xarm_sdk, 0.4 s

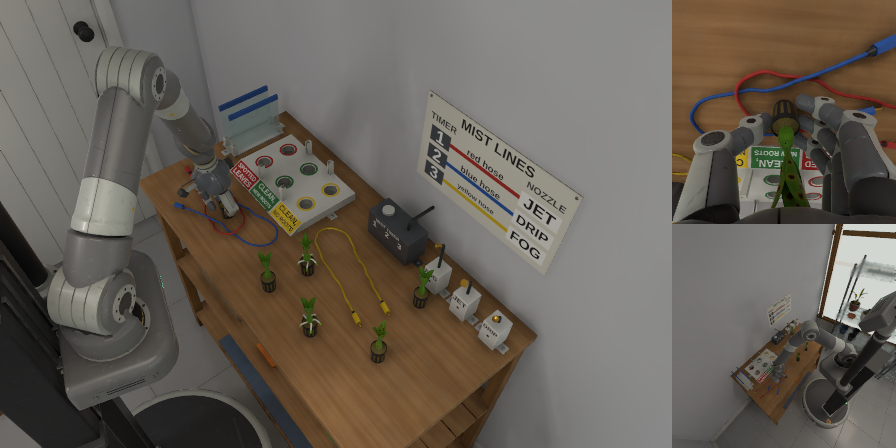R 373 447 49, 13 4 -99, -26 97 0, 33, tips 0 -28 175, 30 23 177, 0 29 178, -30 23 177. Camera 240 -674 1258, 25 59 -77, 92 -39 0
arm.set_servo_cartesian([372.9, 447.3, 48.9, 179.9, 8.0, -165.2])
arm.set_gripper_position(186)
arm.move_thumb(0.0, -27.7, 175.1)
arm.move_index(30.3, 23.4, 177.1)
arm.move_middle(0.0, 28.9, 178.3)
arm.move_ring(-30.3, 23.4, 177.1)

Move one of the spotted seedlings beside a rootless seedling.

arm.set_servo_cartesian([373.1, 445.2, 60.6, 179.9, 8.0, -165.2])
arm.set_gripper_position(102)
arm.move_thumb(0.0, -22.7, 173.9)
arm.move_index(30.3, 23.0, 177.2)
arm.move_middle(0.0, 21.1, 176.3)
arm.move_ring(-30.3, 23.0, 177.2)
